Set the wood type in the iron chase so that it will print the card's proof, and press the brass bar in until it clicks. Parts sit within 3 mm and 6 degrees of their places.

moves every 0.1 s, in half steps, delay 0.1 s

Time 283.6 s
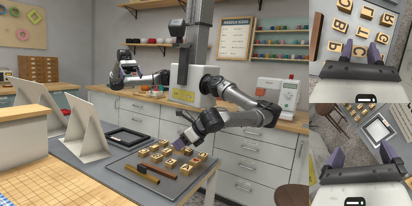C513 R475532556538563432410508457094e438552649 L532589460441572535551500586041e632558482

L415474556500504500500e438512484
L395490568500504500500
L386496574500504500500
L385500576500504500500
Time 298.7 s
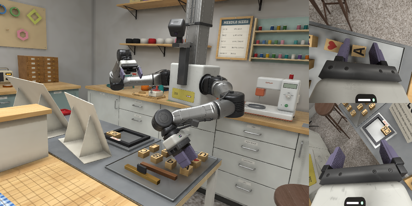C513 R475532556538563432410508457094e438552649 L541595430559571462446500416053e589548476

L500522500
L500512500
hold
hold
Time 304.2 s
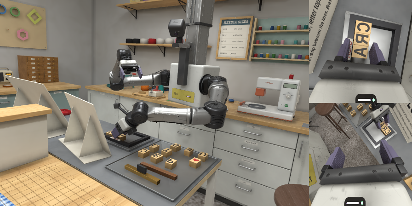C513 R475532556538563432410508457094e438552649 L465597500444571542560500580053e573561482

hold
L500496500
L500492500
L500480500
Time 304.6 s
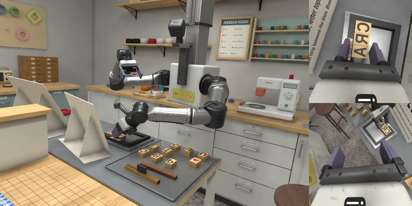C513 R475532556538563432410508457094e438552649 L466596500444571542559500580053e573561482

L502470500500498500500
L509462494497488496500
L518466490496474491500
L535476483493454483500
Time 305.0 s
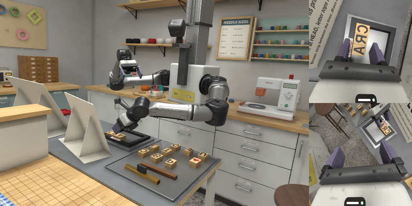C513 R475532556538563432410508457094e438552649 L467590499442573537555500584053e574558481

L550488476491438477500
L562496471493424475500
L567502468497418474500
L571504465501414473500e529466492
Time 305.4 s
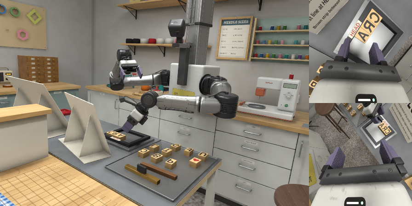C513 R475532556538563432410508457094e438552649 L479588493446584502504500600053e584547477

L572502465503414475500
L576502462506414480500
L576502464507416484500
L581504465508416488500
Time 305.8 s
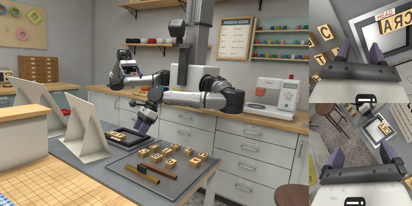C513 R475532556538563432410508457094e438552649 L495588485465591478446499584053e590544476

L582502469505414493500
L583502469503414495500
L584502471500414498500e536498499
L584500473496414501500e535492499
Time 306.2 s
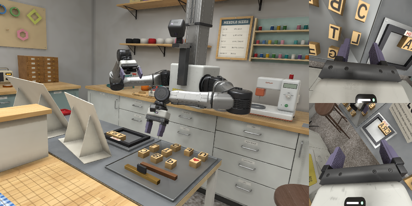C513 R475532556538563432410508457094e438552649 L512588479485592464407500538053e598544475

L585500475490414500500
L587502476487414498500
L586498481483414497500
L584498481480414492500e510496500
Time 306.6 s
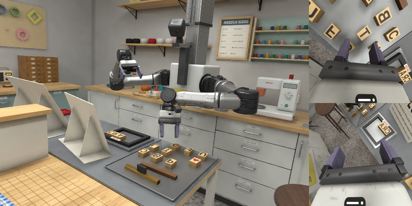C513 R475532556538563432410508457094e438552649 L527588474506589455401499485053e603543475

L582500483479416488500e504478499
Re500498500 L576506485481418486500e496464499
Re500502500 L569514488482426483500e492464500
Re500502500 L551522492489442484500e488476500
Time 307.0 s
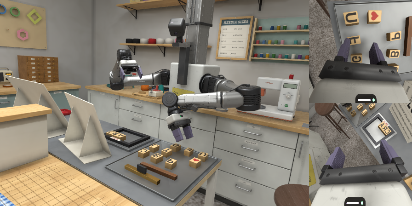C513 R475532556538563432410508457094e438552649 L546589471544579457431499428053e604538475

L534526495494462489500e490482500
L518522496497480495500e488490500
L508512498e496492501
Le498492500
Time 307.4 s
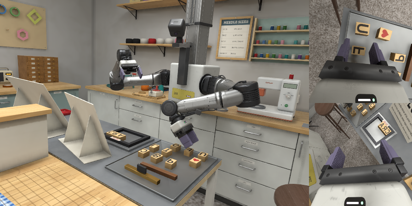C513 R475532556538563432410508457094e438552649 L550593470555575464445500417053e603535475

hold
hold
L498502500
hold
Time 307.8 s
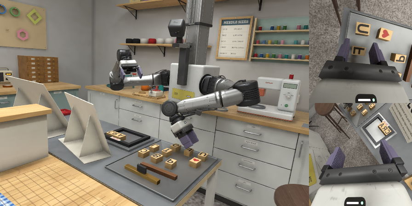C513 R475532556538563432410508457094e438552649 L550594470555576464445500417053e602535475

hold
L500504500
L500510500
L498520500
L498526500500500500477
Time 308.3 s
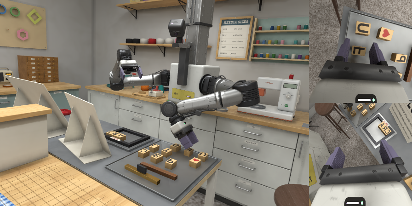C513 R475532556538563432410508457094e438552649 L550595470555576464445500417053e602536475

L498522500
L500512500
hold
hold
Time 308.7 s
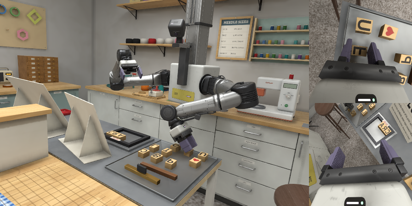C513 R475532556538563432410508457094e438552649 L550599470555575464445500417042e601537475

hold
L500496500
L500488500
L500470500
L498456500500504500500e504474501
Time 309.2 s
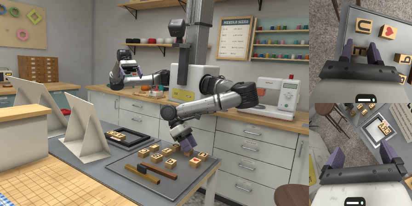C513 R475532556538563432410508457094e438552649 L550597470555576464445500417041e602536475

L490448502503512504500e505456503
L480450502505524505500
L462464506510544510500
L447478509515564513500
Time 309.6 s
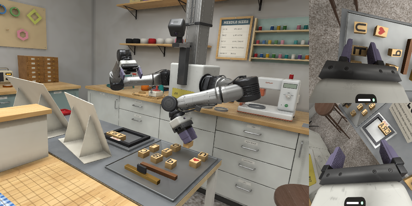C513 R475532556538563432410508457094e438552649 L548588470550577460437500422041e602530476

L435492509519576514500
L427500511521582512500e504490501
L423504514520584508500e500500500
L424504517520584506500
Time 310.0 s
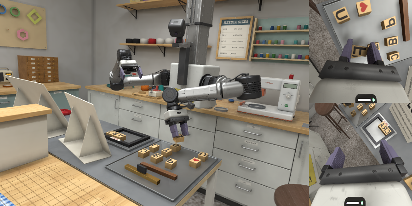C513 R475532556538563432410508457094e438552649 L533585473516587453405501470041e603528476

L422504518517586503500
L422502520513586502500
L421502522510584500500
L423500524506584499500e469498500
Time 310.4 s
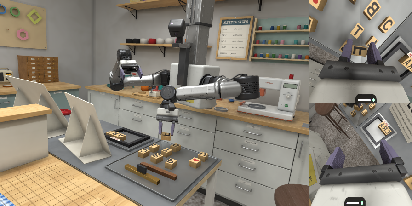C513 R475532556538563432410508457094e438552649 L519586476491592461403501523041e601529476

L424500526502584500500e465498501
L424500528498584502500e469500500
L426502529497584507500e472502502
L429500531496586511500
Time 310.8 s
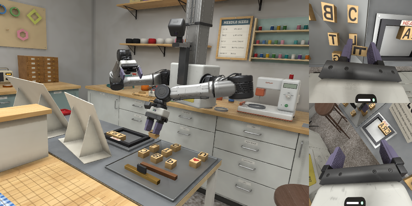C513 R475532556538563432410508457094e438552649 L501586482470592476439500579041e593528476

L433500532495586515500
L433498532496584519500
L435498532500584520500
L437500529502584522500
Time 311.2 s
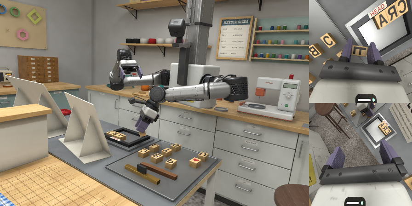C513 R475532556538563432410508457094e438552649 L489586488453588494489500599041e590531476

L442502526505580525500
L448508525509572525500
L461514518510556518500
L474518513506538511500
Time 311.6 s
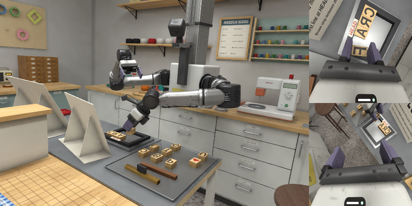C513 R475532556538563432410508457094e438552649 L476586494446578531549500587041e581542477

L487514507503520505500
L496508503
hold
hold
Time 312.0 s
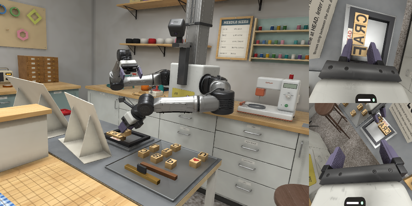C513 R475532556538563432410508457094e438552649 L473589496447575539560500580041e579546478

hold
L500504500
L500506500
L500514500
L500522500
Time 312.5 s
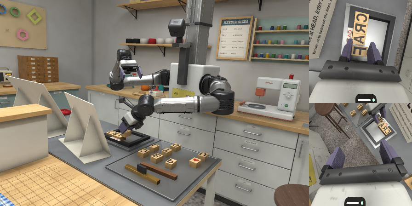C513 R475532556538563432410508457094e438552649 L473590496447575539559500580041e579546478

L500528500e496504501
L500526498e494504501
L495520497
L492518500
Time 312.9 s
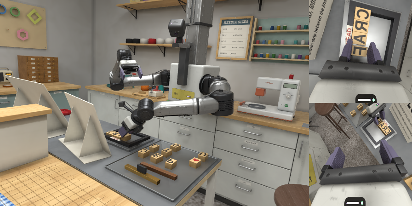C513 R475532556538563432410508457094e438552649 L473595495447576539559500580041e578548478

L492512500
L494504499500500500512
hold
hold
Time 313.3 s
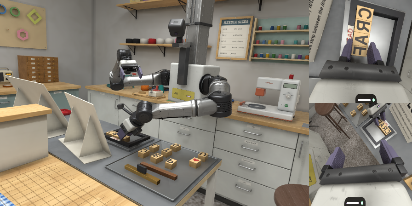C513 R475532556538563432410508457094e438552649 L472597495448576539560499580041e577549479

hold
hold
hold
L500496500
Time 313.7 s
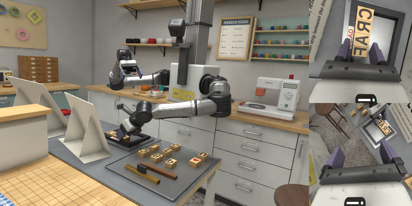C513 R475532556538563432410508457094e438552649 L472597495447575539559500580053e577549479

L500490500
L502478500
L505470497
L522464487
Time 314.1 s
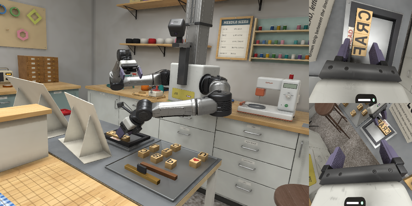C513 R475532556538563432410508457094e438552649 L472594495447575539560500580053e577548479

L544464475500502502500
L577474458
L603486444500504502500
L622496437502504502500
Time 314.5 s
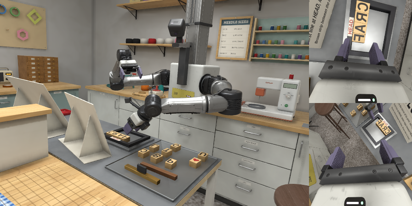C513 R475532556538563432410508457094e438552649 L483588489447575540560500580053e586545477

L627502433503504504500
L625510434502504502500e611500506
L616516438502504502500e594496510
L588524452502504502500
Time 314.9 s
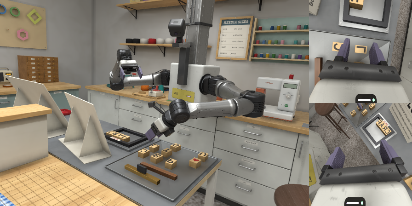C513 R475532556538563432410508457094e438552649 L512589474447573542563500578053e615545477

L559528468
L529524484
L511514494
L502506498
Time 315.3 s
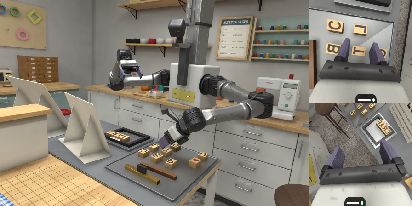C513 R475532556538563432410508457094e438552649 L520593469447573544563500577053e620547478

hold
hold
hold
L498504500
L500510500
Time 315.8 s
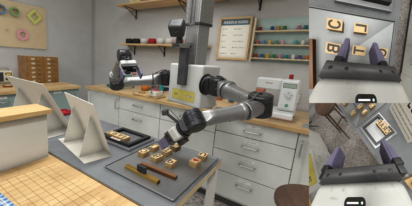C513 R475532556538563432410508457094e438552649 L520594469447573543563500577053e620547478

L500520502
L500526502500500500477
L500520500
L500512500
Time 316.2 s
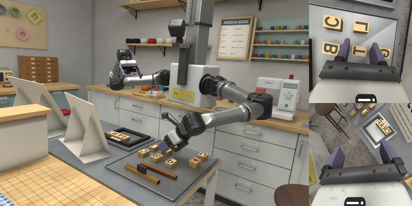C513 R475532556538563432410508457094e438552649 L520598469447573544563500577047e620548478

hold
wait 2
L500498500
L500490500
L498474500
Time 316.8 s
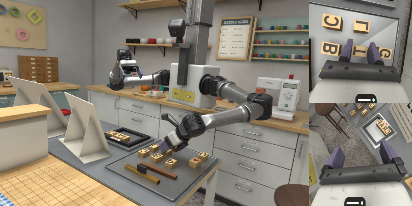C513 R475532556538563432410508457094e438552649 L520598469447573543563500577041e620548478

L496458501
L485448507
L469448517
L437460533500498500500
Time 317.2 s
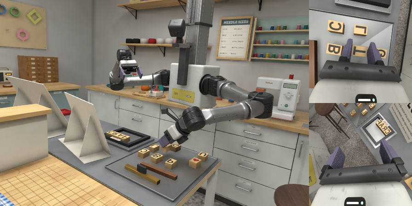C513 R475532556538563432410508457094e438552649 L518590470447573543563500577041e619546477

L412474548
L391488559500496500500e414496491
L384496562e405496495
L386506560500496502500e402500499
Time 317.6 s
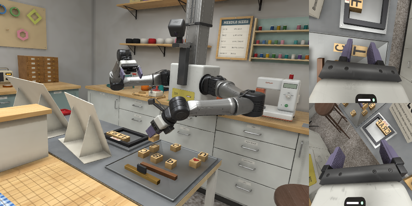C513 R475532556538563432410508457094e438552649 L500585480446573542562500579041e602545476

L399514553500496500500e407506505
L425516542500496500500e428506506
L450518526e452504506
L476514513
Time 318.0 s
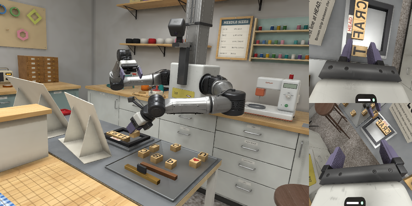C513 R475532556538563432410508457094e438552649 L481587491446573541560500580041e586546477

L493506504
hold
hold
hold
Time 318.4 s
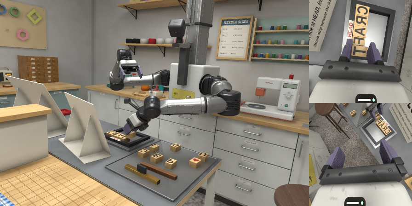C513 R475532556538563432410508457094e438552649 L479589491445573541560500580041e585546477

L500506500500498502500
L500510498503498504500
L502516498503500504500
L502516500503500504500
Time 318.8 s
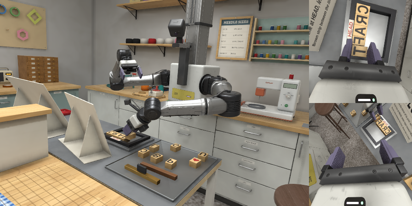C513 R475532556538563432410508457094e438552649 L479591491444571542559500580041e586548477

L498512502
L496504503
hold
L496500501
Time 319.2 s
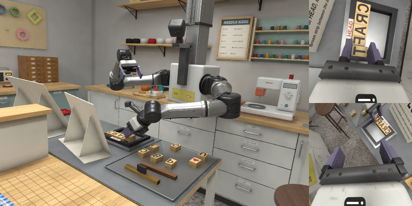C513 R475532556538563432410508457094e438552649 L479592492443571542559500580041e586549477

L498502502
L498506502
L500512500
L500518500
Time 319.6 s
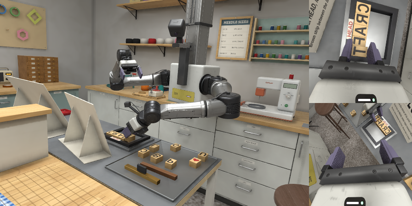C513 R475532556538563432410508457094e438552649 L478593492443571542559500580041e585549477

L498518498
L497516496
L495510495
L495504495500500502512
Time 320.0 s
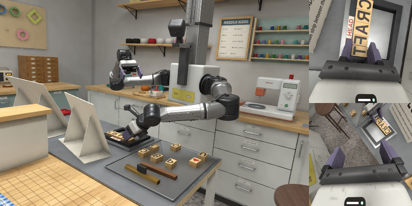C513 R475532556538563432410508457094e438552649 L478596491443571542559500580041e585551477

hold
hold
hold
hold
hold
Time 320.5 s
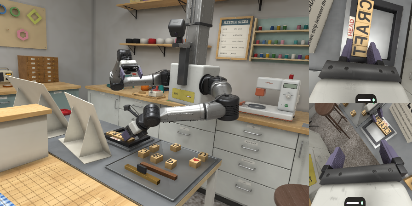C513 R475532556538563432410508457094e438552649 L478596491443570543559500580041e585551477

hold
hold
hold
hold
L500496500
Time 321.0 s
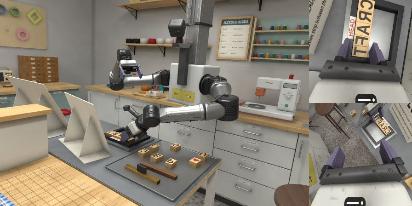C513 R475532556538563432410508457094e438552649 L477597491443570542559500580053e584552478

L500490500
L500480500
L503472495
L509466484
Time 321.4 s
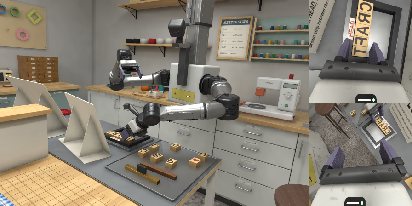C513 R475532556538563432410508457094e438552649 L478593491442570542559500580053e585550477

L518466466500500500479
L534472436500498500500
L547482409
L559494388500496500500
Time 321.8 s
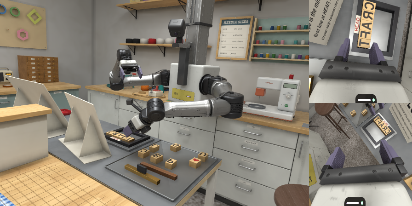C513 R475532556538563432410508457094e438552649 L484587478442570542559500581053e590548476

L564498381e530500498
L565502379500496500500e520496498
L561502379
L560512384500496500500
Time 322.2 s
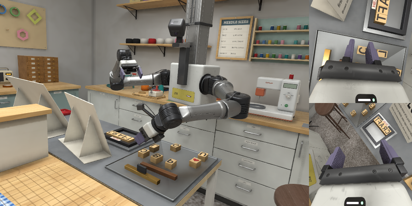C513 R475532556538563432410508457094e438552649 L495587457441570541557500582032e594548476

L554520395
L541530422500498500500
L525532450500498500500
L511526475
